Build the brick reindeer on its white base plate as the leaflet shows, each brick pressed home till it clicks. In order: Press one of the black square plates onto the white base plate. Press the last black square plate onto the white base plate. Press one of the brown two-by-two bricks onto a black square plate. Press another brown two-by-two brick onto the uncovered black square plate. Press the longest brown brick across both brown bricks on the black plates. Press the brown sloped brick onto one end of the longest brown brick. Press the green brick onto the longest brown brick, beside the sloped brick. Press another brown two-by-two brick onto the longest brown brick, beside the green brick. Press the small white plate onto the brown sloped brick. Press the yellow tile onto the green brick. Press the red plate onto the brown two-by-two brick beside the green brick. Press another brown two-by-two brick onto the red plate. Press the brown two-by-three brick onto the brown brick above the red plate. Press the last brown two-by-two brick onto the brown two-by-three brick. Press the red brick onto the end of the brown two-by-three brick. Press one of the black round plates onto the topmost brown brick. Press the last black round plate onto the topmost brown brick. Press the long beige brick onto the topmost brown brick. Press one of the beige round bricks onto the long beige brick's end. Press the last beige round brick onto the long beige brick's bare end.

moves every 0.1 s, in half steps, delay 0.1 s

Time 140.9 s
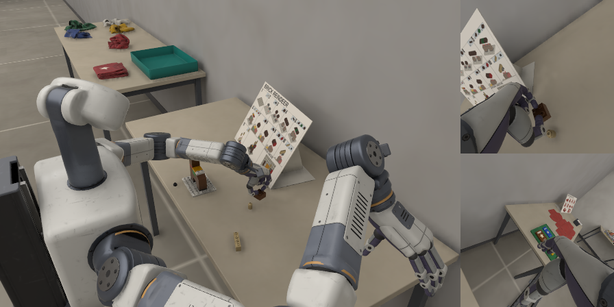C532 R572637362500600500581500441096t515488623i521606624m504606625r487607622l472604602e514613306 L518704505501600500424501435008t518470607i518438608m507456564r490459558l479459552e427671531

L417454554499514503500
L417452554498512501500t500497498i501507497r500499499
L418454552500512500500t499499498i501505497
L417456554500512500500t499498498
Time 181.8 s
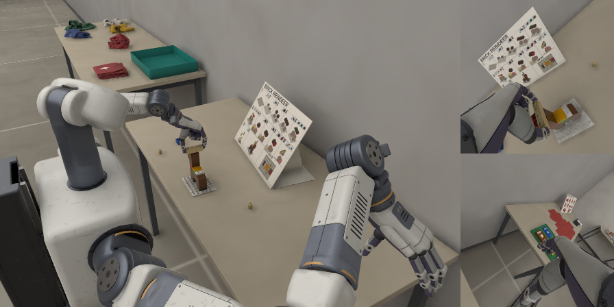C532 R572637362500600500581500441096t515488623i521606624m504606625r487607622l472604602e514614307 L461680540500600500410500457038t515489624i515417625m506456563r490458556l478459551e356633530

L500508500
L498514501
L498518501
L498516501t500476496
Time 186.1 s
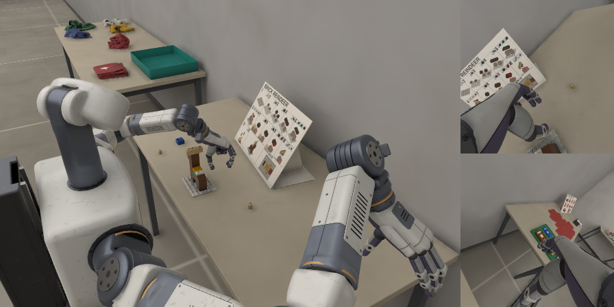C532 R572637362500600500581500441096t515488623i521606624m504606625r487607622l472604602e514614307 L488688518500600499404500472044t515483625i524424625m506423625r490460566l479461559e387660539

L579560437502512499500t500498500i500501500m500501500r499500500
L575560438500512500500
L568558446500510500500i500499500
L557550455
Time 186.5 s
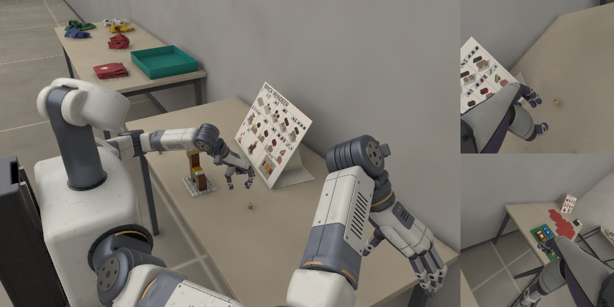C532 R572637362500600500581500441096t515488623i521606624m504606625r487607622l472604602e514614307 L504700505499600500402499480041t515481625i524426625m506425625r490460566l478461559e406672536

L536540469499502498500r501500500
L521530482
L510520493
L504512498
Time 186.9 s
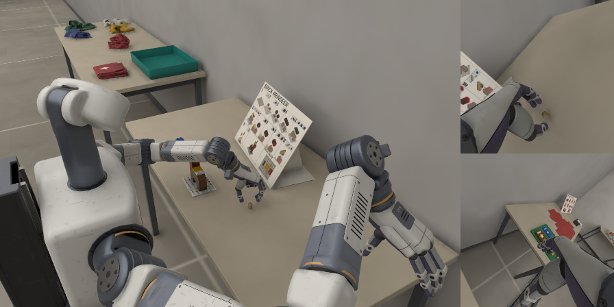C532 R572637362500600500581500441096t515488623i521606624m504606625r487607622l472604602e514614307 L512708499500600500402500482041t515481625i524425625m506425625r490460566l478461559e415678531

L500506500
hold
hold
L499500498
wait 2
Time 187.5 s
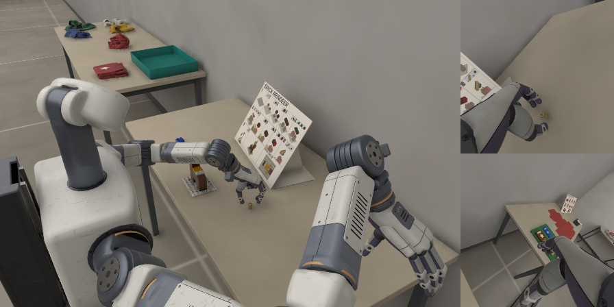C532 R572637362500600500581500441096t515488623i521606624m504606625r487607622l472604602e514614307 L512709499500600500402500482041t515481625i524425625m506425625r490460566l479461559e415679531

L502512499t500494500i500506500m500506500
L501522497t500488500i500512500m500512500
L499524498t500488500i500513500m500512500
L500518500t500488500i500512500m500512500
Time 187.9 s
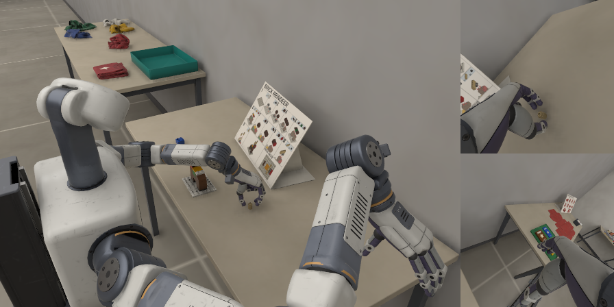C532 R572637362500600500581500441096t515488623i521606624m504606625r487607622l472604602e514614306 L512712498500600500402500482026t515474625i524433626m506433625r490460566l479461559e414680530

L500510500t500497499i499502499m500501499
L500506500t500493498i499504499m500503499r500500498l500500499
Lt500499500m500501500r499500500l501500500
Lt500495499i500505500m500504500r500500499
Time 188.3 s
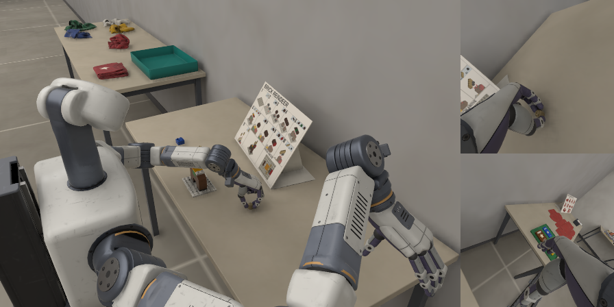C532 R572637362500600500581500441096t515488623i521606624m504606625r487607622l472604602e514614307 L512714498500600500402500482011t515466624i523440625m506438625r490460565l478461559e414681530

Lt501491498i500505499m500506499r500500497l500500498
Lt501488496i499506498m500506497l500500497
Li499504498m500506497
Li499504498m500507497r500500497l501499498
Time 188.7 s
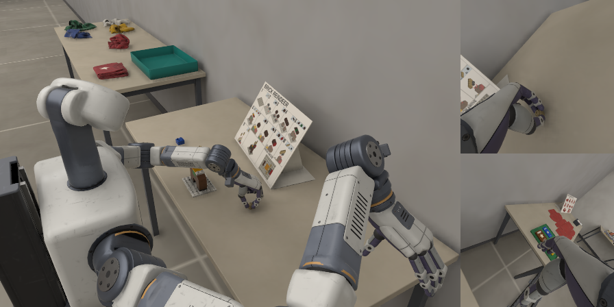C532 R572637362500600500581500441096t515488623i521606624m504606625r487607622l472604602e514614307 L512714499500600500402500482007t516464624i523444625m506440625r490460563l479461557e414681530

Li499504499l501499498
Lr500500497l501499498
hold
L498494501t500492498i500504499r500499497l500500498
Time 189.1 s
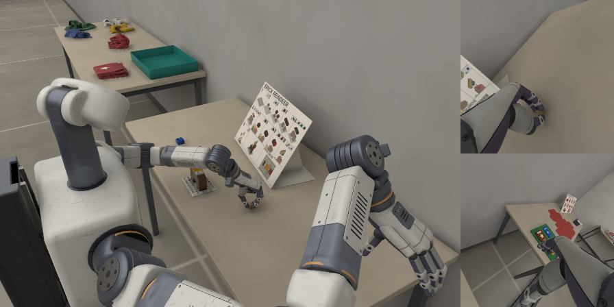C532 R572637362500600500581500441096t515488623i521606624m504606625r487607622l472604602e514614307 L512714499500600500402500482007t516464624i523444625m507440625r490460560l479460554e414681530

L493486505t500493498i500503499m499506498l500500498
L480470513502504499500l500500498
L463458525500508500500i499502499m499505498r499499498l500499498
L442444541500516500500
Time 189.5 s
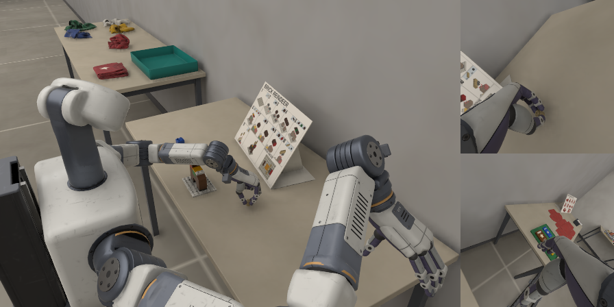C532 R572637362500600500581500441096t515488623i521606624m504606625r487607622l472604602e514614306 L509710500500600500401500484007t516465624i524444625m506440625r491459557l479460552e412680531

L427430552500522500500
L418424556500526500500t500491497r500498499
L418424556500526500500t500490497i500503499m500506497
L418426556498526501500t500489496i500504499m500507497
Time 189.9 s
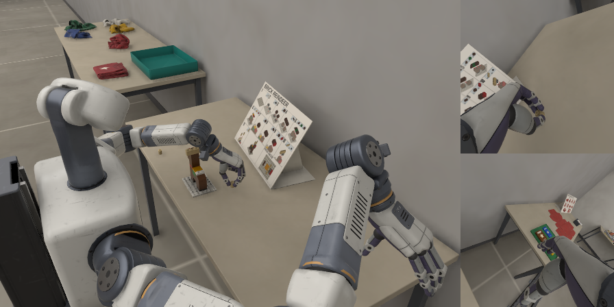C532 R572637362500600500581500441096t515488623i521606624m504606625r487607622l472604602e514614306 L494696511500600500400500499007t516464624i523444625m506440625r490458556l478459551e396668537

L418428556499524503500
L417428559499524503500
L415430560500526500500
L414434558500526500500
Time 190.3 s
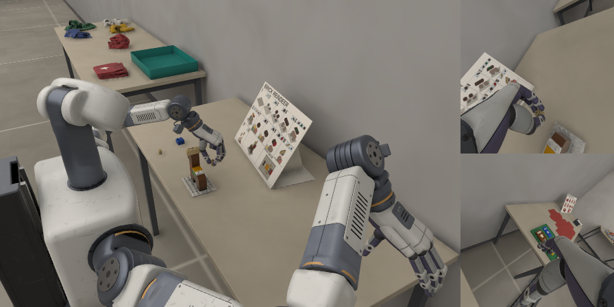C532 R572637362500600500581500441096t515488623i521606624m504606625r487607622l472604602e514614306 L477681523500600500401500517006t516464623i524444625m506440625r490457556l478459551e376653538

L415438560498524501500
L420456555498520501500
L432480548498514501500
L457506530
